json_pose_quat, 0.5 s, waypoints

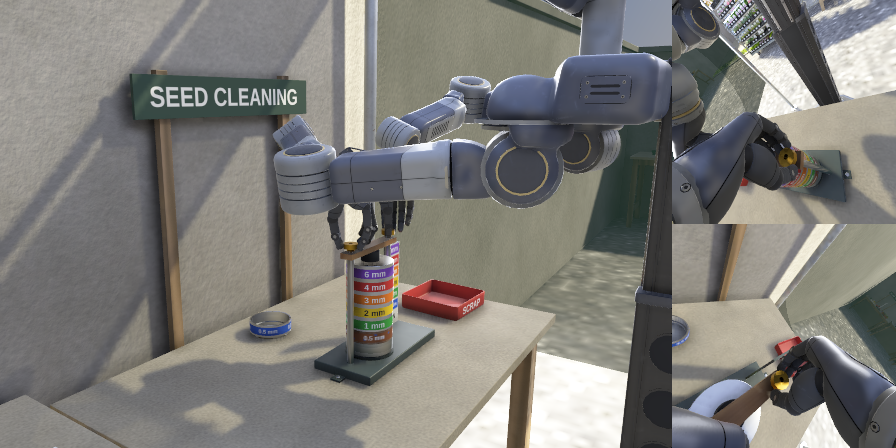R 453 -89 279, 0 0 -100, 49 -87 0, 27, tips 15 23 124, 21 66 126, 4 64 126, -13 62 122, -28 63 109. L 452 62 279, 0 0 -100, 88 48 0, 25, tips 15 -24 125, 21 -64 126, 3 -63 126, -13 -62 122, -28 -64 109. Base. Camera -150 999 561, 55 -81 -21, -83 -56 0
{"right": {"position": [0.453, -0.089, 0.279], "rotation": [0.000, 0.968, 0.252, 0.001], "gripper": 0.027, "thumb": [0.015, 0.023, 0.124], "index": [0.021, 0.066, 0.126], "middle": [0.004, 0.064, 0.126], "ring": [-0.013, 0.062, 0.122], "little": [-0.028, 0.063, 0.109]}, "left": {"position": [0.452, 0.062, 0.279], "rotation": [0.000, 0.510, 0.860, -0.001], "gripper": 0.025, "thumb": [0.015, -0.024, 0.125], "index": [0.021, -0.064, 0.126], "middle": [0.003, -0.063, 0.126], "ring": [-0.013, -0.062, 0.122], "little": [-0.028, -0.064, 0.109]}, "base": [0.000, 0.000, 0.000]}

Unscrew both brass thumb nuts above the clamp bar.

{"right": {"position": [0.452, -0.086, 0.279], "rotation": [-0.001, 0.748, 0.664, -0.002], "gripper": 0.007, "thumb": [0.016, 0.042, 0.120], "index": [0.020, 0.057, 0.122], "middle": [0.004, 0.060, 0.124], "ring": [-0.013, 0.061, 0.122]}, "left": {"position": [0.451, 0.062, 0.279], "rotation": [0.000, 0.059, 0.998, 0.000], "gripper": 0.006, "thumb": [0.016, -0.044, 0.120], "index": [0.021, -0.052, 0.122], "middle": [0.004, -0.059, 0.123], "ring": [-0.013, -0.057, 0.122], "little": [-0.028, -0.060, 0.109]}}
